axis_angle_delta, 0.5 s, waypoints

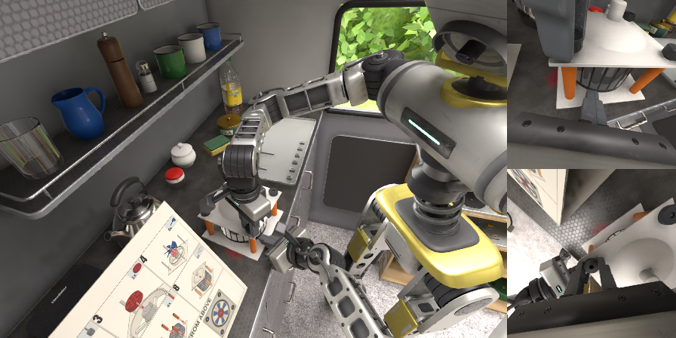R 414 -74 971, 0 0 -100, 48 -88 0, 24. L 379 -91 880, 48 -72 -50, -83 -55 -1, 0. Base. Camera 441 306 1491, -10 -74 -66, -98 20 -8

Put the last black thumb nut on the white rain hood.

right position: 0.0 0.0 -0.2; rotation: 0.00 0.00 -1.00 66.9; gripper: 0.0
left position: 0.0 0.3 -1.2; rotation: 0.66 0.74 0.15 2.2
base: 0.0 0.0 0.0
